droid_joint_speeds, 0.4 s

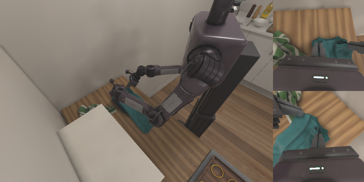R joints -6 -8 -15 92 5 -53 -16, 520 -47 904, 53 22 -82, 38 -93 0, 3. L joints 23 16 -32 72 -38 -38 29, 589 52 905, 43 -38 -82, -66 -75 0, 5. Torso joints 905. Base. Camera 193 654 1725, 22 -62 -75, -95 -30 -3

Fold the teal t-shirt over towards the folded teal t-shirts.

[-0.08, 0.09, -0.31, 0.35, 0.32, -0.25, -0.02, 1.00, -0.14, 0.15, 0.21, 0.48, -0.37, -0.19, 0.29, 0.94, 0.000, 0.000, 0.000, 0.000]
